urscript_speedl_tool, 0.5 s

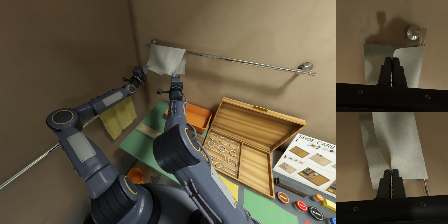R 37 328 639, -4 -18 98, 0 -98 -18, 3. L -141 328 741, 38 -18 91, -7 -98 -17, 2. Base. Head 15 45. Camera 736, 0 71 70, 100 0 0

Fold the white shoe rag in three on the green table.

speedl(in_tool([0.061, 0.056, -0.108, 0.70, -0.09, 0.02]), a=5) # right
rq_move(248) # right
speedl(in_tool([0.010, 0.060, -0.123, 0.71, -0.02, 0.01]), a=5) # left
rq_move(249) # left
set_base([0.000, 0.000, 0.000])
set_head([0.00, 0.00])
